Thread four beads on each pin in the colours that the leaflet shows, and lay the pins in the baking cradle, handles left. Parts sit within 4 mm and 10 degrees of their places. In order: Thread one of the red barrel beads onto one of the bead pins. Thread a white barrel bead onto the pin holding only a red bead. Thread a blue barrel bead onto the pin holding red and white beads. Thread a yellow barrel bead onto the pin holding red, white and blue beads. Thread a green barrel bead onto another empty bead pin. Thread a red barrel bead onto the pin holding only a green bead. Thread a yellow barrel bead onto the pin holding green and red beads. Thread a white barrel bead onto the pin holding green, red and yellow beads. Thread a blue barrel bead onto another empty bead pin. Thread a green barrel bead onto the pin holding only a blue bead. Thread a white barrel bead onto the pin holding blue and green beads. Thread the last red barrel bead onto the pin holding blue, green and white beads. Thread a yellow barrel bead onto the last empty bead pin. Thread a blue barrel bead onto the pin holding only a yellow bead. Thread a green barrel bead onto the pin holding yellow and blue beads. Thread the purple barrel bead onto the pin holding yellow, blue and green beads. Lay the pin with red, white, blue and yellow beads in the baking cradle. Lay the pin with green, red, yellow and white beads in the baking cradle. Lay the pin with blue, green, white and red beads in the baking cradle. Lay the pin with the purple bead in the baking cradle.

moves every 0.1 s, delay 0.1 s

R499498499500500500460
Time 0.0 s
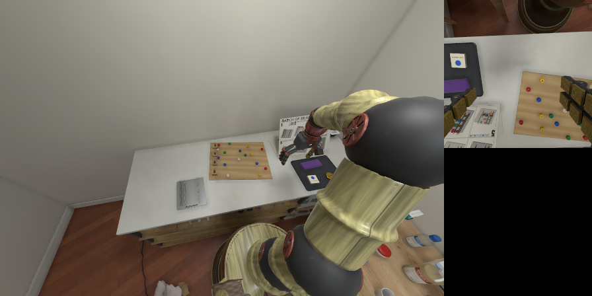C551 R596659364500600499402499481132e559534284 E489550

R497501502500505500460
R495505507500513500460
R492510512500518500500
R490514516501519500460
R490517516501519500460
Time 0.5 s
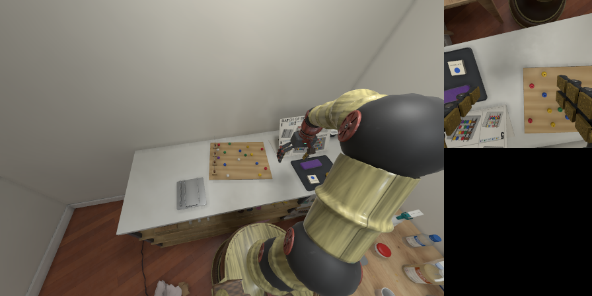C551 R594663368500600499400500501119e559536287 E489550

R491517515501519500460
R491518513501519500460
R491519512501519500460
R492520511500519500460
R493521511501519500460
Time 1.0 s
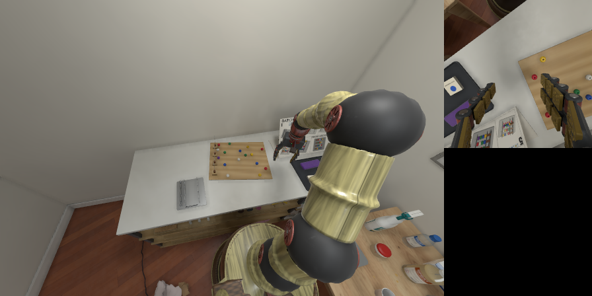C551 R589674376500600499407500537073e561540297 E489550

R493522510501518500467
R494522508501518501500
R495522507501519501500
R495523507501519500500
R494523507501519500500
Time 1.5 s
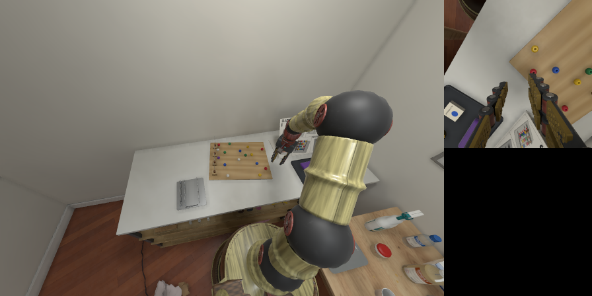C551 R586687382499600499426500567036e563546307 E489550

R494523508501519500500
R494522508501519500500
R494522508500519500500
R495522508501519500500
R494522508501519500500
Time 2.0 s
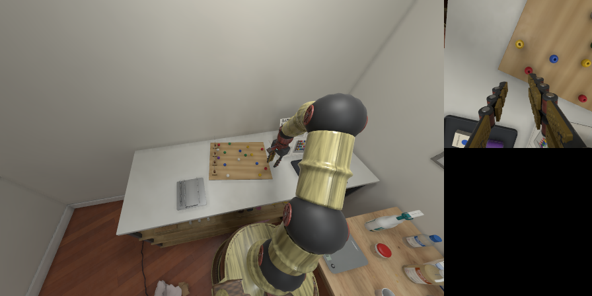C551 R583700386500600499455500589036e564553317 E489550

R493522509501519500500
R493522510500519500500
R494519509500519500500
R495513507501519500500
R497507503501514499500
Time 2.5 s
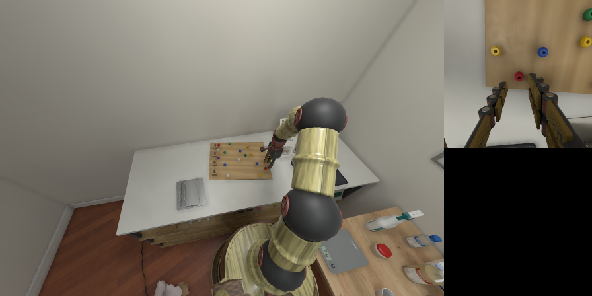C551 R580713391500600499490501599036e564561326 E489550

R498501500501506500500
R499498499501501500500
hold
hold
R499509499
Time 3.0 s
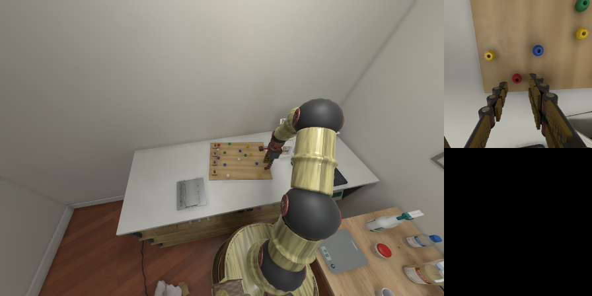C551 R580714392500600500499500600036e564563328 E489550

R499525498
R499530496
R500521497
R500509499
hold
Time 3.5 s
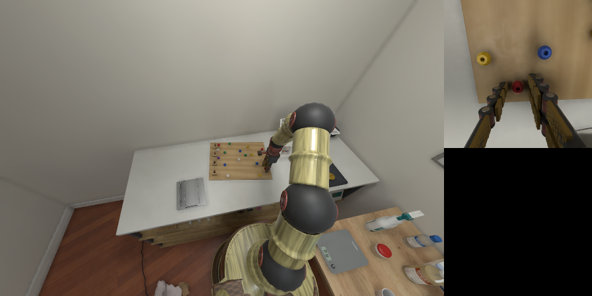C551 R580725391500600500499500600036e565569332 E489550

hold
R499499499500500500480
hold
hold
hold
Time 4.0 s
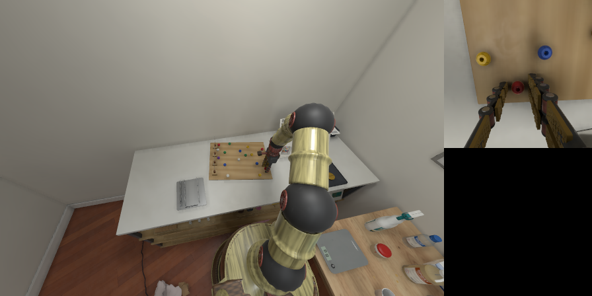C551 R580726392500600500499500600036e565570333 E489550

hold
hold
hold
hold
hold
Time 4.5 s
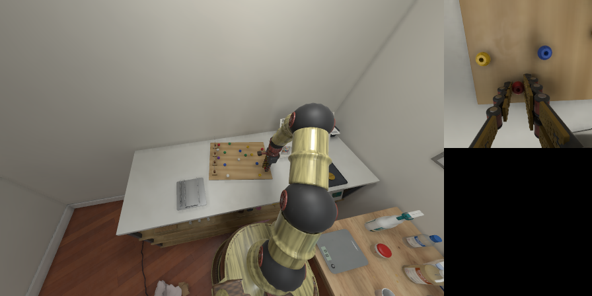C551 R580726392500600500499500600020e566570333 E489550

R499498498501500500495
R498495498
R493483498
R484472498
R468469496
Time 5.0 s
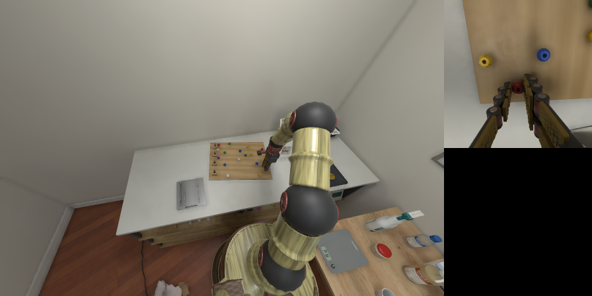C551 R578722391500600501499499600020e564568331 E489550

R455472494
R449475494499500500500
R448478494
R448479494
R448479493
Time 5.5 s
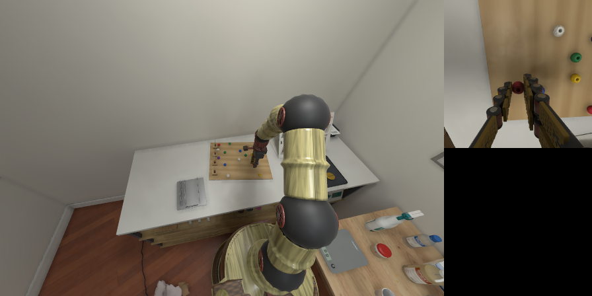C551 R554708389501600501499499600020e551557323 E489550

R448478493
R448478493
R449479494
R449479494
R449479494
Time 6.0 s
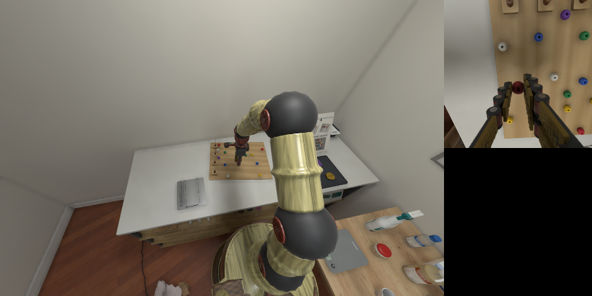C551 R526697386501600501499499600020e538551315 E489550

R449479494
R448481495
R449484496
R456489497
R467493498
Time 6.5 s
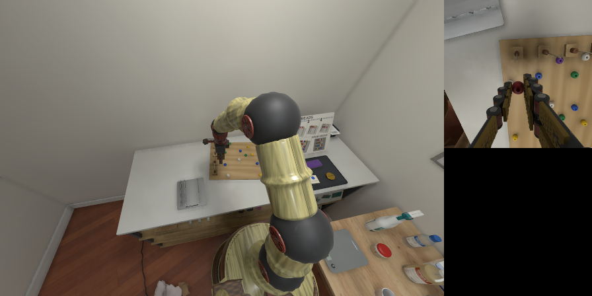C551 R499688384502600500499500600020e528548310 E489550

R483496499500500502500
R496498499
hold
hold
hold
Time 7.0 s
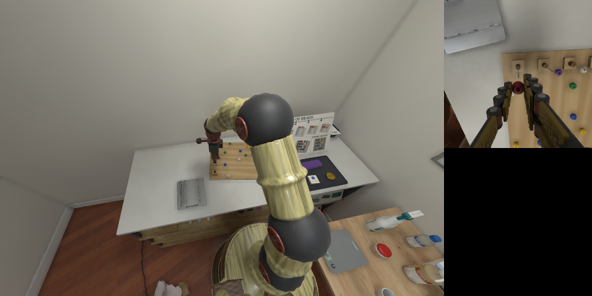C551 R492687383500600500499500600020e524549309 E489550

hold
R501498499
R502497499
hold
hold
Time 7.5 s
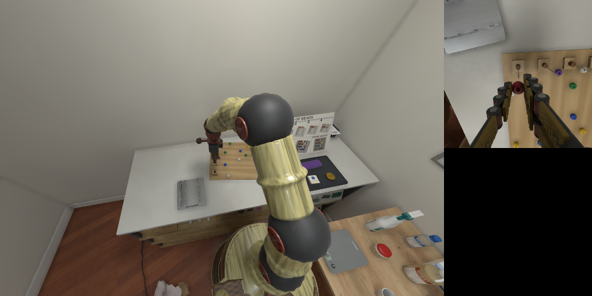C551 R492687383500600500499500600020e524548309 E489550

hold
R497504500
R494510500
R496514500
R499515500
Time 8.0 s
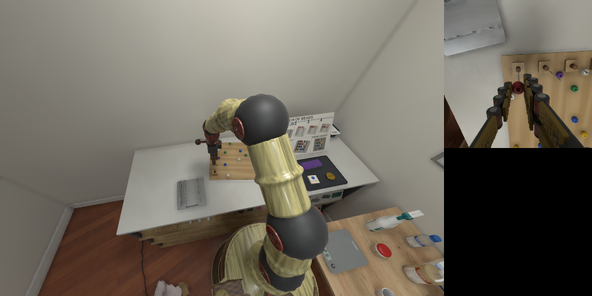C551 R490690383500600500499500600020e523550311 E489550

R502518499
R502521499
R502532498
R501539499
R501539500
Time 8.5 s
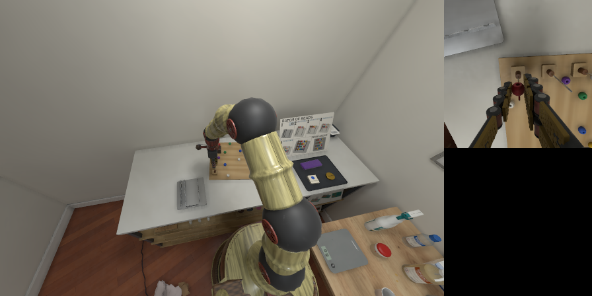C551 R490703384500600500499500600020e520555317 E489550

R502534499
R503523498
R503511498500500500516
R502503499
hold
